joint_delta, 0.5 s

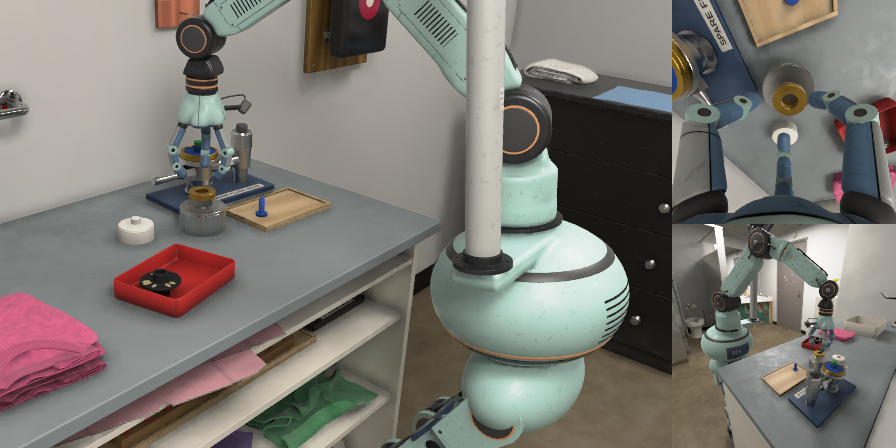R joints -23 33 86 -4 54 -105, 503 216 124, 0 0 -100, -64 77 0, 63, tips 0 -39 147, 34 20 147, -35 20 147. Torso joints 268. Base. Camera -522 1158 607, 55 -74 -39, -79 -61 7

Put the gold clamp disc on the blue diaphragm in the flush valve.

R495510513502479505501t500500500i500500500m500500500 B500500500
